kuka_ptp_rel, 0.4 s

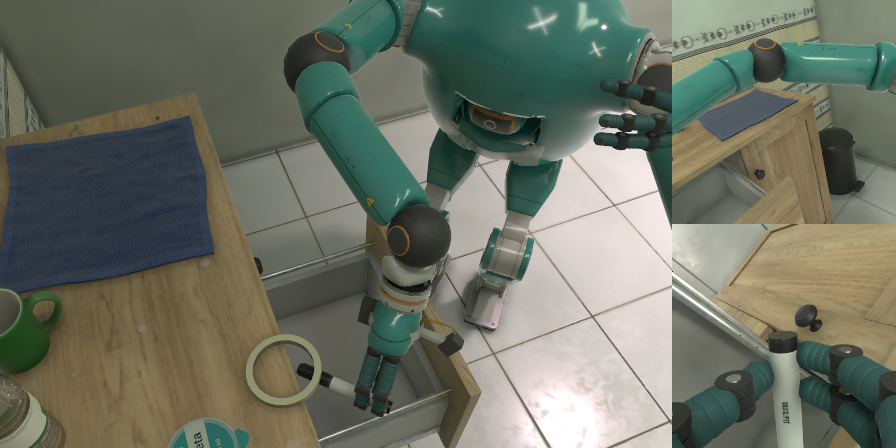R joints 143 35 -100 63 91 -66 59, 733 6 795, 48 2 -88, 88 3 48, 12, tips 0 -14 146, 12 14 147, -12 15 147. L joints 77 46 37 130 -59 87 -102, 362 155 1044, 7 -99 -9, -96 -4 -27, 126, tips 0 75 145, 12 -74 147, -12 -74 147. Torso joints 228. Camera 1016 92 1524, -56 -27 -78, -43 90 -1

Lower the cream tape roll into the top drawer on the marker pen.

R: PTP_REL {A1 1.48, A2 1.52, A3 2.19, A4 -0.95, A5 1.40, A6 -2.32, A7 -4.39}
R: GRIP(0.0)
L: PTP_REL {A1 0.03, A2 0.01, A3 -0.06, A4 0.02, A5 -0.04, A6 -0.03, A7 0.03}
